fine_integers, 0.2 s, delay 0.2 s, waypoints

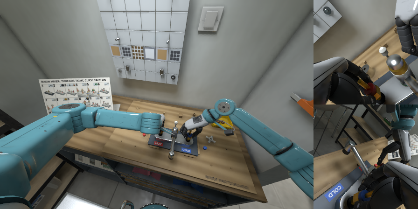R 469 -72 97, 0 0 -100, -18 98 0, 17, tips 15 30 124, 24 61 124, 6 62 125. L 468 82 98, 3 -3 -100, -100 -9 -3, 13, tips 14 -32 123, 25 -64 126, 6 -57 124. Base. Camera 146 20 578, 72 18 -67, 24 -97 0
46935,-7164,9654,2792,-31276,6,1689,1549,2957,12412,2392,6096,12444,624,6197,12545,46838,8234,9809,-23147,21226,-719,1331,1392,-3222,12348,2468,-6371,12584,565,-5735,12352,0,0,0

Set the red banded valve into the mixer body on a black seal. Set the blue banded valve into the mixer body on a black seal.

46838,-7148,9757,2726,-31279,3,303,1590,4781,11820,2268,5480,12261,575,5168,12119,46707,8559,9636,-23132,21197,-2063,4,1800,-4853,11841,2174,-4870,12086,566,-5623,12309,-72,-42,-1
